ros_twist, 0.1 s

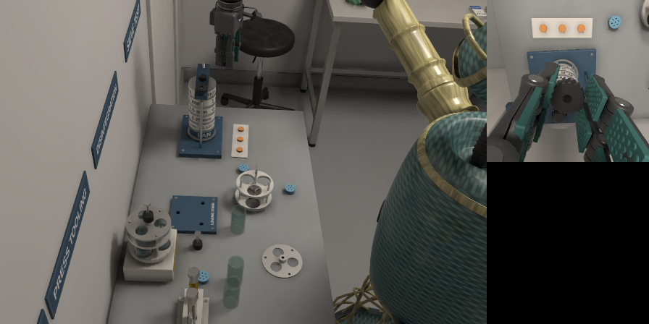R 725 -166 1108, -1 0 -100, -13 99 1, 28. Camera 187 951 1868, 28 -68 -68, -90 -44 7

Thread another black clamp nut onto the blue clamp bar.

twist: {linear: {x: 0.218, y: -0.067, z: 0.028}, angular: {x: 0.04, y: 0.01, z: 0.67}}
gripper: {position: 0.000}
